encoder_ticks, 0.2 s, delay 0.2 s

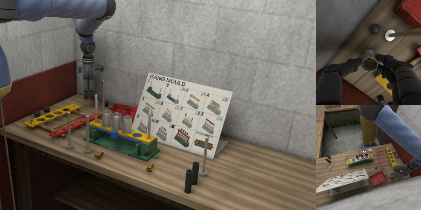R joints 83 -8 -118 53 -64 9 -72, 862 184 65, 0 0 -100, -69 -73 0, 31, tips 0 -26 175, 15 27 177, -15 27 177. Torso joints 883. Base. Camera -565 -1238 860, 76 52 -39, 58 -81 6
2991,1963,711,2656,1322,2151,1234,31,0,-26,175,15,27,177,-15,27,177,883,0,0,2048

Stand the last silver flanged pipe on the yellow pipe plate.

3015,2008,736,2747,1307,2124,1283,16,0,-3,166,15,7,170,-15,8,171,883,0,0,2048
